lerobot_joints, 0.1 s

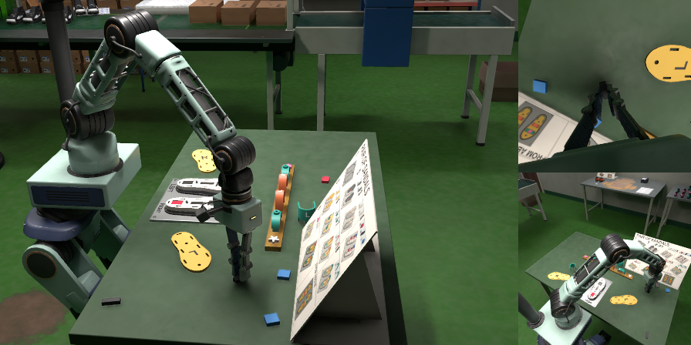R joints 38 41 6 92 -5 46 -81, 478 -305 858, 1 0 -100, -77 63 -1, 13. Torso joints 328. Base. Camera 677 -1363 1616, -13 89 -43, 99 13 -3
{"j1.pos": 38.4, "j2.pos": 40.9, "j3.pos": 5.7, "j4.pos": 92.4, "j5.pos": -5.0, "j6.pos": 46.4, "j7.pos": -81.3, "grip.pos": 9, "t1.pos": 327.6, "forward.pos": 0.0, "left.pos": 0.0, "turn_left.pos": 0.0}

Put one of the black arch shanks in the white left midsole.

{"j1.pos": 36.1, "j2.pos": 34.9, "j3.pos": 5.0, "j4.pos": 97.4, "j5.pos": -4.4, "j6.pos": 47.0, "j7.pos": -76.6, "grip.pos": 0, "t1.pos": 327.6, "forward.pos": 0.0, "left.pos": 0.1, "turn_left.pos": 0.0}
